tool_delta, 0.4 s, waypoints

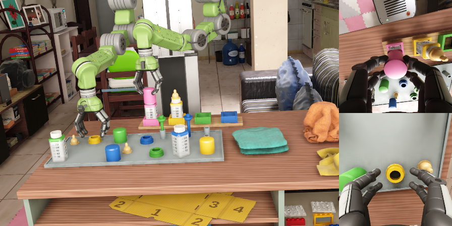R -344 547 1564, 0 100 0, -98 0 19, 64, tips 18 -40 147, 18 40 147, -18 40 147, -18 -40 146. L -122 439 1727, 0 100 -1, 95 0 -30, 30, tips 19 23 145, 18 -23 145, -18 -24 145, -18 24 145. Base. Camera 594, -2 30 95, 100 8 0

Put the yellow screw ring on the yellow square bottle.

R501501500500500500501i500500500m500500500r500499500 L500500502500501499486t499475490i500535484m501536484r500465484 B500500500
